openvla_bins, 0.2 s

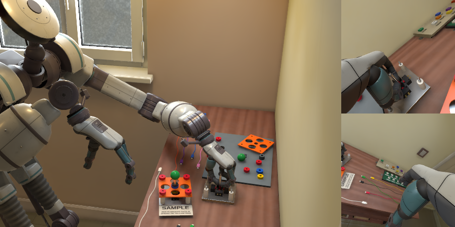R -178 161 1322, -1 89 45, 92 19 -35, 119, tips 21 -14 152, 30 130 154, 6 130 155. L 191 274 1738, 2 94 35, -87 -16 47, 0, tips 24 -45 133, 27 -69 135, 9 -55 79. Base. Camera 1059, 1 -89 -45

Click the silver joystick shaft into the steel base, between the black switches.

128 128 128 128 128 128 255 128 128 128 128 128 128 128 128 128 128 128 128 128 128 128 1 130 118 123 131 138 121 128 127 130 128 128 128
